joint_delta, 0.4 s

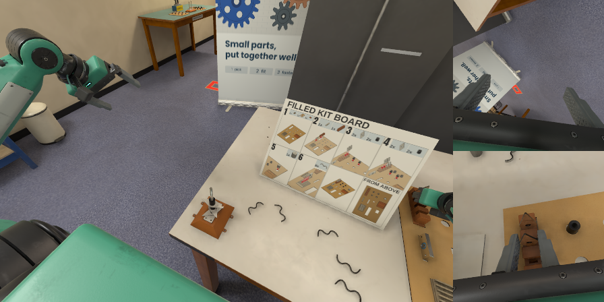R joints 69 61 -87 95 -140 44 58, 720 -403 829, 70 -3 -71, -3 -100 1, 27. L joints -15 72 47 118 80 -85 62, 490 549 1096, 65 -6 -76, -53 67 -51, 110. Torso joints 591. Base. Camera 129 35 1386, 65 30 -70, 42 -91 0

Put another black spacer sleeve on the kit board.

R500500500499502500498513 B500500500
